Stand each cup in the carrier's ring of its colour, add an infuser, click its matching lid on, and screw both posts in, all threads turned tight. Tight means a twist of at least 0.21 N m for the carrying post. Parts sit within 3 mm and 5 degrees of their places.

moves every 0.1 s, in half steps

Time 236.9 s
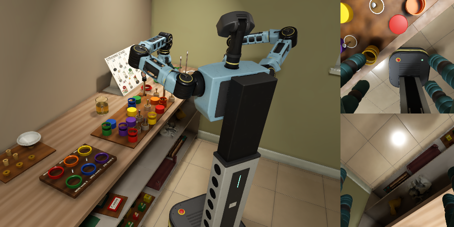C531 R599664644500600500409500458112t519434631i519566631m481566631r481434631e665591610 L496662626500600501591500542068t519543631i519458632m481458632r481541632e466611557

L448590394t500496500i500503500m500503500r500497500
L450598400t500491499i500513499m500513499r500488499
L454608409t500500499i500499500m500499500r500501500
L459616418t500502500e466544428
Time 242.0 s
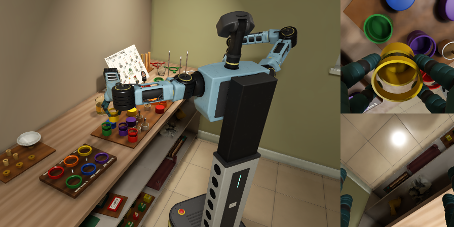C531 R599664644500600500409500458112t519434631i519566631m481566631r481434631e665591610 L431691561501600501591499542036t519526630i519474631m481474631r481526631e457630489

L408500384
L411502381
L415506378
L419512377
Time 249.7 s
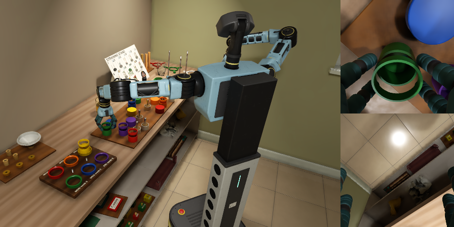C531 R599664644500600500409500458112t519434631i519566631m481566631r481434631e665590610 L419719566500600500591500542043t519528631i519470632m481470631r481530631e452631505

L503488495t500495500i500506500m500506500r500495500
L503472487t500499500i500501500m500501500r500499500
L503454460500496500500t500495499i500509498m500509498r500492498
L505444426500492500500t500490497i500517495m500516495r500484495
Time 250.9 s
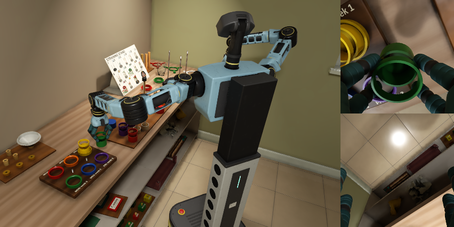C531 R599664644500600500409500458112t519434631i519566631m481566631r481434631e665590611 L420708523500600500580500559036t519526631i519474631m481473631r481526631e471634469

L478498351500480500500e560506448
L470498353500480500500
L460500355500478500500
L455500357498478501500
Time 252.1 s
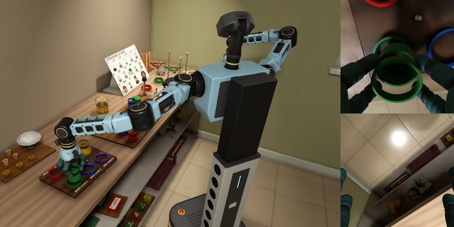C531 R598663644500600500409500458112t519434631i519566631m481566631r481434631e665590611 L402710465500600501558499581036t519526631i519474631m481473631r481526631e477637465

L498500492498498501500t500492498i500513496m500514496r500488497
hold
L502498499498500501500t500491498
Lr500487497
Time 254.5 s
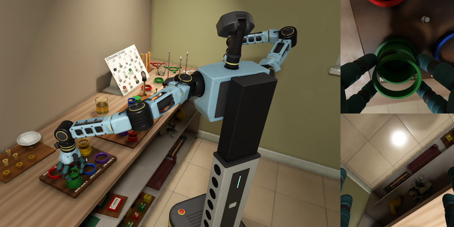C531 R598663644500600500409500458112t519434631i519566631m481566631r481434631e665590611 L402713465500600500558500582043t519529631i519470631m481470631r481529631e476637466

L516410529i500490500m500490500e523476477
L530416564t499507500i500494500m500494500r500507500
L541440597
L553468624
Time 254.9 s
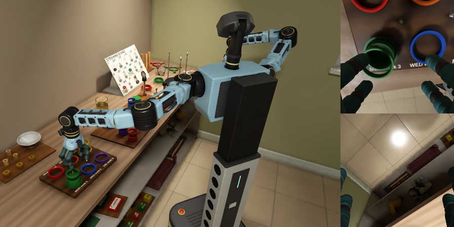C531 R599663644500600500409500458112t519434631i519566631m481566631r481434631e665591611 L406701475499600499558501582062t518539631i519461631m481461631r481539631e480634462

L558486637e514492490
L562494643e505498496
L563498645e497504503
L563498647
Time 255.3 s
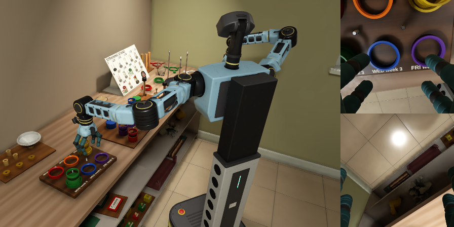C531 R599663644500600500409500458112t519434631i519566631m481566631r481434631e665590611 L415700497499600499558501582062t518539631i519461631m481461631r481539631e482633461

L563500647
L563500647
L563500647e459500532
L563498645e453502540
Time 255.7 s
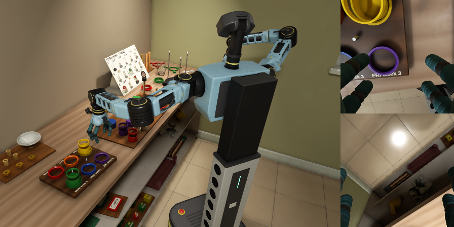C531 R599664644500600500409500458112t519434631i519566631m481566631r481434631e665590611 L424700520500600499558501582062t518539631i519461631m481461631r481539631e477632464

L563498645e444504553
L563500645
L563502645
L562508643
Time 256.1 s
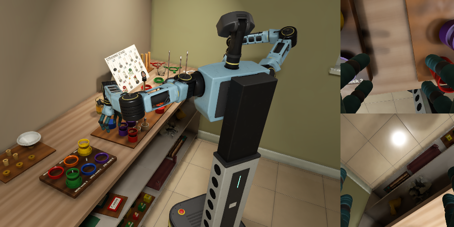C531 R599664644500600500409500458112t519434631i519566631m481566631r481434631e665590611 L432700542500600499558501582062t518539631i519461631m481461631r481539631e467632473

L561516639
L556534630
L551548617
L537556583
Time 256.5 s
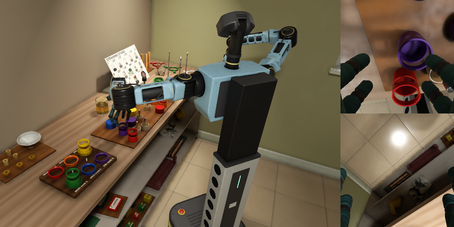C531 R599664644500600500409500458112t519434631i519566631m481566631r481434631e665590611 L441705562500600499558501582062t518539631i519461631m481461631r481539631e457630489

L524552549
L512536522
hold
hold
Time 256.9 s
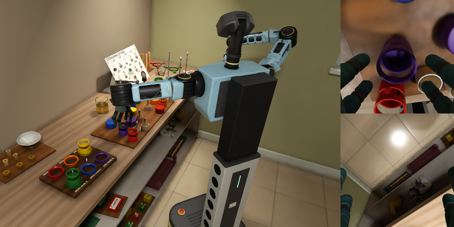C531 R599664644500600500409500458112t519434631i519566631m481566631r481434631e665590610 L443711567500600499558501582062t518539631i519461631m481461631r481539631e454630496

hold
hold
L500516500t500495500i500505500m500505500r500495500
L498532499502500501500
L499542498t500495500i500505500m500505500r500495500
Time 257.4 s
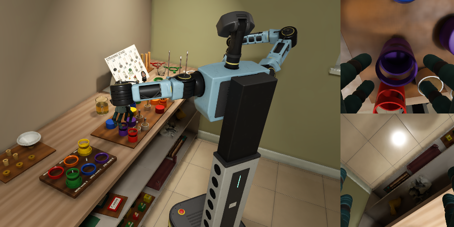C531 R599664644500600500409500458112t519434631i519566631m481566631r481434631e665590610 L443713567500600500558500582056t518536631i519464631m481464631r481536631e454631497

L499542498t500495500i500505500m500505500r500495500
L502530499t500495500i500505500m500505500r500495500
Lt500495500i500505500m500505500r500495500
L502506499t500495500i500505500m500505500r500495500
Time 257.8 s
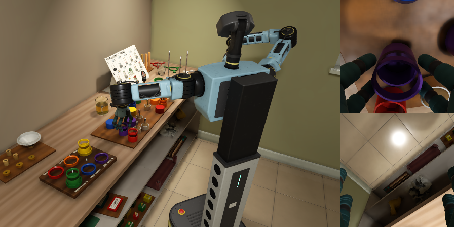C531 R599664644500600500409500458112t519434631i519566631m481566631r481434631e665590610 L442718567500600500558500582046t518531631i519469631m481469631r481531631e454631498

L501500498t500495500i500505500m500505500r500495500
L501488496t500496500i500505500m500505500r500495500
L499474488t500499500i500503499m500504499r500497499
L491458467t500494498i500511497m500511497r500490497
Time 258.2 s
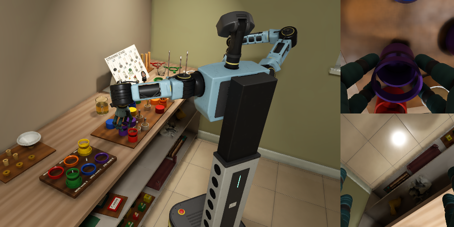C531 R599664644500600500409500458112t519434631i519566631m481566631r481434631e665590610 L442718567500600500558500582039t518527631i519472631m481472632r481528631e454631497

L483446438t500489497i500518495m500519495r500482495
L475448407t500487496i500520494m500520494r500480494
L469458386t500488497e552502401
L463472371e560510401
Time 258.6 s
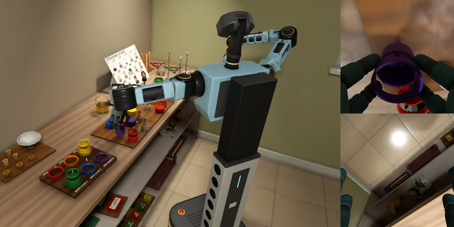C531 R599664644500600500409500458112t519434631i519566631m481566631r481434631e665590610 L439710555499600501558500582036t519526630i519474631m481474631r481526631e459630485

L462484367
L461492366
L463496365
L463498365
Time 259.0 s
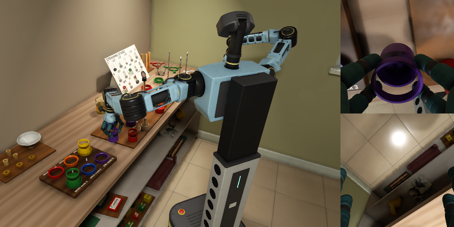C531 R599664644500600500409500458112t519434631i519566631m481566631r481434631e665590611 L432708535500600501558499582036t519526630i519474631m481474631r481526631e470631471

L463502365e561498444
L462504369e556504454
L465506381
L474508405
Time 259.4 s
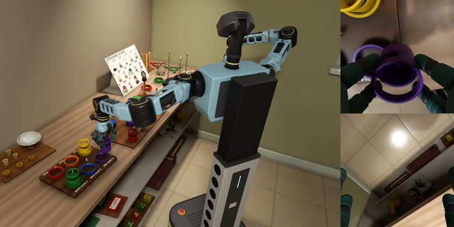C531 R599664644500600500409500458112t519434631i519566631m481566631r481434631e665590611 L426709514500600501558499582036t519526630i519474631m481474631r481526631e479631463

L481510432
L491506461
hold
hold
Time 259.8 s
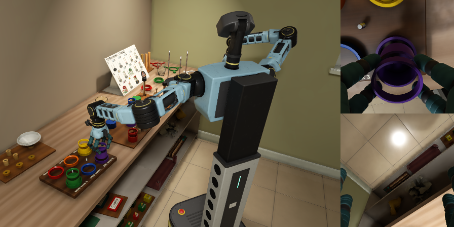C531 R599664644500600500409500458112t519434631i519566631m481566631r481434631e665590611 L424710506500600501558500582036t519526630i519474631m481474631r481526631e482631461

L501500498
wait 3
L502498499
hold
L502498501
hold
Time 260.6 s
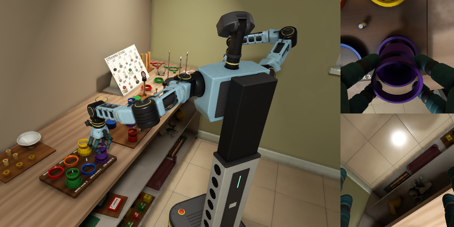C531 R599664644500600500409500458112t519434631i519566631m481566631r481434631e665590611 L424710506500600501558500582036t519526630i519474631m481474631r481526631e482631461

hold
hold
L501504498
L501512498
L501520498
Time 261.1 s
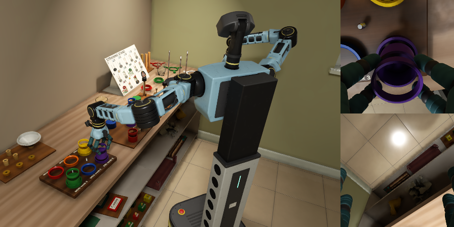C531 R599664644500600500409500458112t519434631i519566631m481566631r481434631e665590611 L424711506500600500558500582036t519526630i519474631m481474631r481526631e481631461

L501526498
L501524498
L501520498
L502512499500500500500
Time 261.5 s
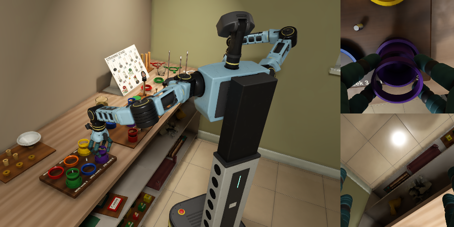C531 R599664644500600500409500458112t519434631i519566631m481566631r481434631e665590611 L424715506500600500558500582036t519526630i519474631m481474631r481526631e480631462

hold
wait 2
L502498499t500494499i500510498m500510498r500490498
L502496499t500501500i500501500m500500501r500501500
L502492499t500502500i500498500m500498500r500502500
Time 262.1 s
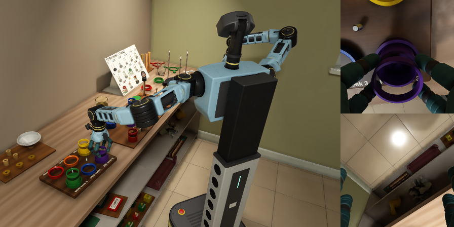C531 R599664644500600500409500458112t519434631i519566631m481566631r481434631e665590611 L424715506500600500558500582039t519527630i519473631m481472632r481528631e480631462

L502488499t500504500i500496500m500496500r500504500e505504496
L502478499t500510500i500489500m500489499r500510500e505502496
L504470501t500512500i500488500m500488499r500511500e511504493
L508458506t500508501i500492500m500492500r500508500
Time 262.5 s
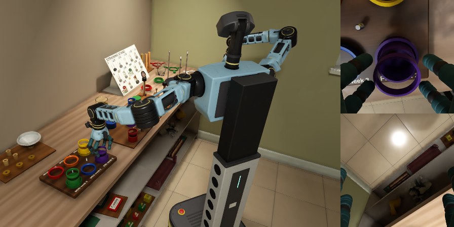C531 R599664644500600500409500458112t519434631i519566631m481566631r481434631e665590611 L424712506500600500558500582059t519538631i519463631m481462631r481537631e481632461

L514452513m500497500
L519446524
L528448534
L535454544501508502500
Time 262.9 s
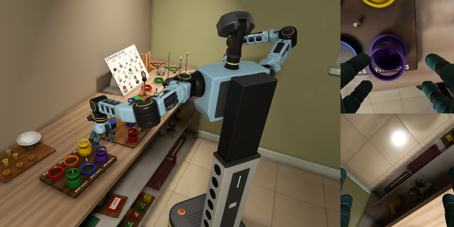C531 R599664644500600500409500458112t519434631i519566631m481566631r481434631e665590611 L427704510499600500558500582062t519539631i519461631m481461631r481539631e482630460

L541460551504518505500
L544468554508530508500e514504492
L546476556511538511500
L547482558514542513500
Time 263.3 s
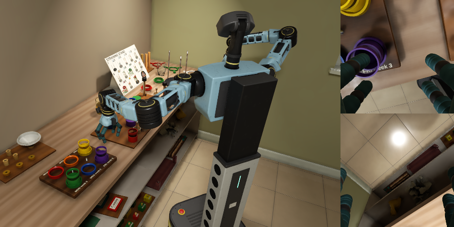C531 R599664644500600500409500458112t519434631i519566631m481566631r481434631e665590611 L432700517496600503567500574062t519539631i519461631m481461631r481539631e484630459

L547488560516546512500
L547492560515546510500
L547496560517548510500e511508495
L547498560517546510500e509508495
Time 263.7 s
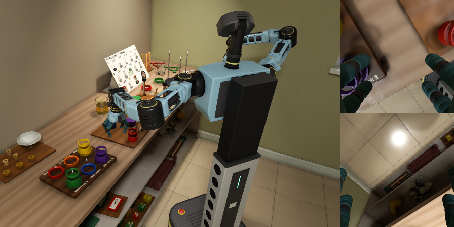C531 R599664644500600500409500458112t519434631i519566631m481566631r481434631e665590611 L440698528491599514585500552062t519539631i519461631m481461631r481539631e486630458

L547500558519546509500e511512495
L547502558519546507500e504508499
L547504558520546505500e502510499
L547508560518542503500e493510504
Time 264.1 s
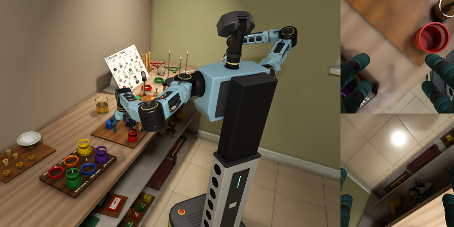C531 R599664644500600500409500458112t519434631i519566631m481566631r481434631e665590611 L447699538492596526595500530062t519539631i519461631m481461631r481539631e487632457

L547512560515534502500
L545518558511522501500
L544524556506512500500
L538530550
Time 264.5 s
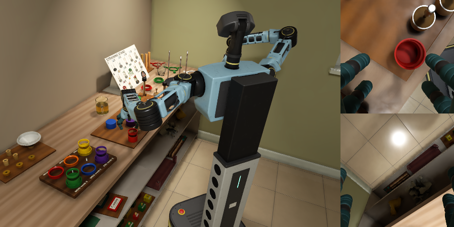C531 R599664644500600500409500458112t519434631i519566631m481566631r481434631e665590611 L454702547494595532598500518062t519539631i519461631m481461631r481539631e484632459

L534536540
L524538529e469506523
L517536518e476506519
L510528508e487508512
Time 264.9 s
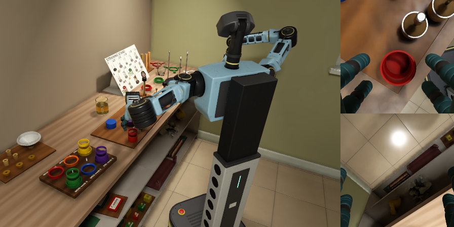C531 R599664644500600500409500458112t519434631i519566631m481566631r481434631e665590611 L458708552495595532598500517062t519539631i519461631m481461631r481539631e478633463

L505518503
L502510499
L502504499
hold
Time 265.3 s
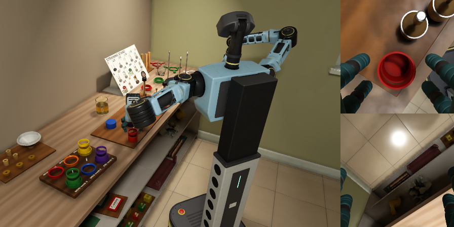C531 R599664644500600500409500458112t519434631i519566631m481566631r481434631e665590611 L458710553495595532598500517062t519539631i519461631m481461631r481539631e477633464

hold
L501520498t500495500i500505500m500505500r500495500
L501538496
L499552496t500495500i500505500m500505500r500495500
L501552498t500495500i500505500m500505500r500495500
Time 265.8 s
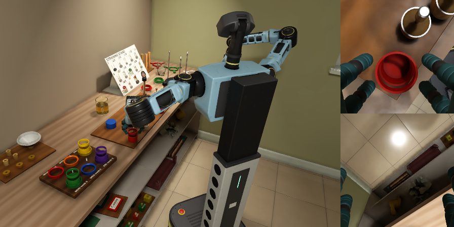C531 R599664644500600500409500458112t519434631i519566631m481566631r481434631e665590611 L458714553495595532598500518054t519535631i519465631m481465631r481535631e475633466

L499538498t500495500i500505500m500505500r500495500e480494518
Lt500495500i500505500m500505500r500495500e485488512
L501508498t500494500i500505500m500505500r500495500
L502500499t500494500i500505500m500505500r500495500
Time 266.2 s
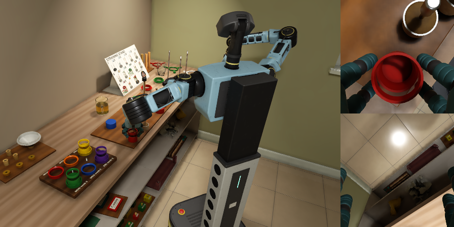C531 R599664644500600500409500458112t519434631i519566631m481566631r481434631e665590611 L458719552495595532598500517043t519529632i519470631m481470631r481530631e473632468

L501488498t500499500i500501500m500505500r500495500
L499470496t500496499i500505499m500505499r500496499
L493440489500492500500t500491497i500514497m500513497r500489497
L482412480498484501500t500489497i500516496m500515496r500486496
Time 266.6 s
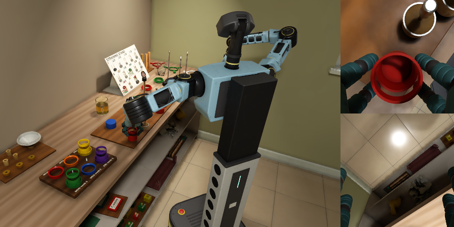C531 R599664644500600500409500458112t519434631i519566631m481566631r481434631e665590611 L457715552494595532598500518039t519527631i519471631m481472631r481528631e474631466

L462400461498474501500i500516496m500516496r500486496e558494453
L442402441498468501500t499489497i500518495m500518495r500484496e564496453
L424418426498464501500t499488496i500519494m500519494r500483495e564500455
L410438413498462501500i500520494m500520494r500482495e555500466
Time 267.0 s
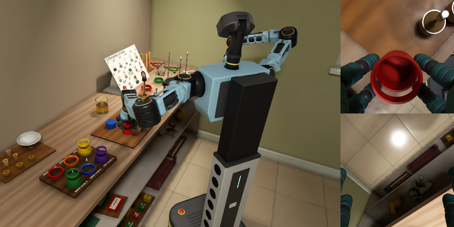C531 R599664644500600500409500458112t519434631i519566631m481566631r481434631e665591611 L450701545490595530595500533037t519526631i519473631m481473631r481527630e483630459

L402460407500460500500e545502475
L396478402500458500500e535504482
L395488398498458501500e520500490
L395494398498458501500e511504495
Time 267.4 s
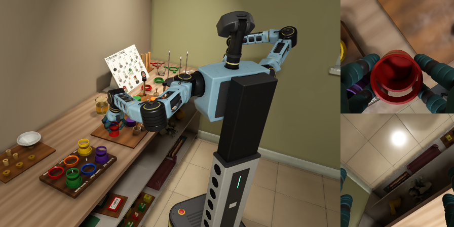C531 R599664644500600500409500458112t519434631i519566631m481566631r481434631e665590611 L436696532485595528587499550037t519526630i519473631m481473631r481527630e490631456

L395498398498460501500e500500500
L395498398498460501500e493506504
L393498399498460501500e484504509
L393498399498458501500e477504513
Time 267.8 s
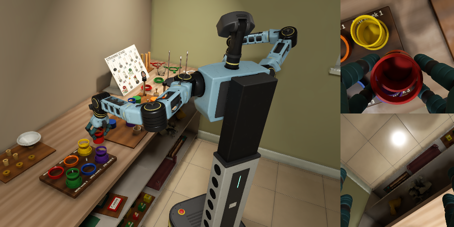C531 R599663644500600500409500458112t519434631i519566631m481566631r481434631e665590611 L417695514479595523572499569037t519526630i519473631m481473631r481526630e489631456

L394500401498458501500e471506516
L396500400498458501500e461506523
L396502400498458501500e457504526
L396506400496460501500e447506535
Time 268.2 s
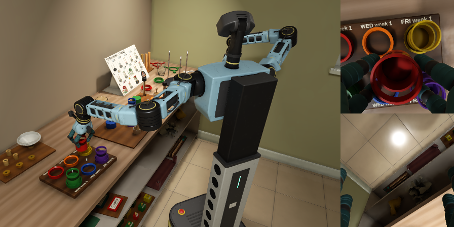C531 R599663644500600500409500458112t519434631i519566631m481566631r481434631e665590611 L401696499476596517555499583037t519526630i519473631m481473631r481526630e484632459

L396516400496460501500
L399528405496460501500
L410550415498458501500
L425566429498458501500
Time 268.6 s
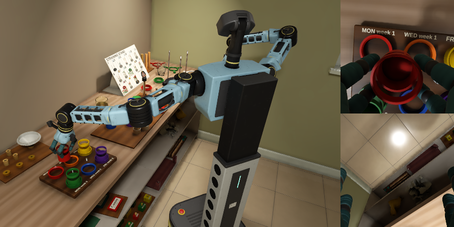C531 R599664644500600500409500458112t519434631i519566631m481566631r481434631e665590611 L385700484474596511536499593037t519526630i519473631m481473631r481526630e474633467

L449564450497464503500
L469552471497470503500
L488530485497480503500
hold
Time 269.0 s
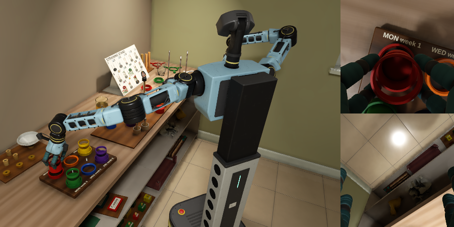C531 R598664644500600500409500458112t519434631i519566631m481566631r481434631e665590611 L378709478473596506519499598037t519526630i519473631m481473631r481526630e467635474

hold
Lt500492499i500513497m500514496r500488497
L502500499
hold
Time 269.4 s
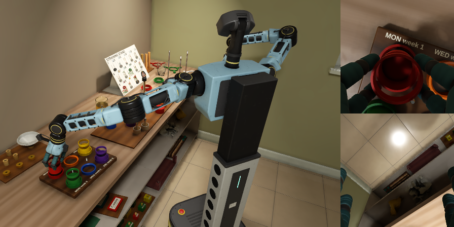C531 R599664644500600500409500458112t519434631i519566631m481566631r481434631e665590611 L378710477472596505517500598038t519526631i519473631m481473631r481527631e467635474

L502500499
L502506501
L502514501
L501522502
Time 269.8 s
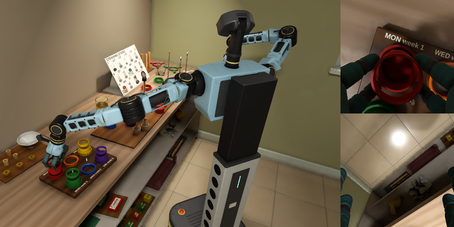C531 R599664644500600500409500458112t519434631i519566631m481566631r481434631e665590611 L378711477472596505518500598038t519526631i519473631m481473631r481527631e467635475

L502526501
L502524499
L502518499
L502510499
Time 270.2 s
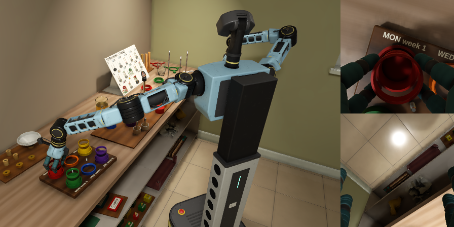C531 R598664644500600500409500458112t519434631i519566631m481566631r481434631e665590611 L378715478472596505517500598038t519526631i519473631m481473631r481527631e466637476

hold
Lt499491498i500514496m500515496r500486497
Lt499489498i500517496m500517496r500484496
Lt499488497i500519495m500519495r500482495
Li500519494m500520494r500481495
Lt500491498i500515496m500515496r500486496
L502500499t500497499i500505499m500505499r500495499
L502494499t500501500i500499500m500499500r500501500
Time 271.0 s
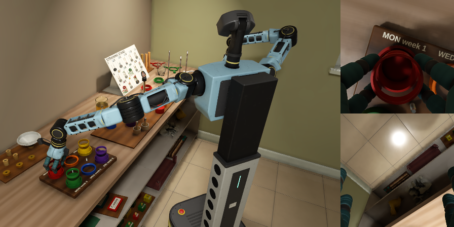C531 R599664644500600500409500458112t519434631i519566631m481566631r481434631e665589611 L378715478472596505517500598038t519526631i519473631m481473631r481527631e465637477

L502482499t500503500i500497500m500497500r500503500
L504464501t500505500i500495500m500495500r500505500
L508434508t499513500i500488500m500488500r500512500
L514410521t499510500i500490500m500490500r500510500
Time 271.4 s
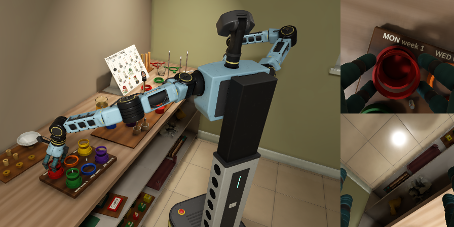C531 R598664644500600500409500458112t519434631i519566631m481566631r481434631e665589611 L378713478472596505518500598046t519531631i519469631m481469631r481531631e467635475

L528418557501502502500i500494500m500494500r500506500e531476460
L541444590501504502500e530480465
L552472621e522486475
L557488634500504500500e515488486
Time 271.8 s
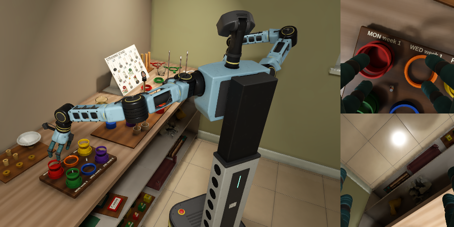C531 R599664644500600500409500458112t519434631i519566631m481566631r481434631e665590611 L383701489471596505519500598062t518539631i519461631m481461631r481539631e471631469

L561496641500504500500e501490498
L563498640500504500500e493492506
L564498642502504501500e489494511
L564498642502504501500
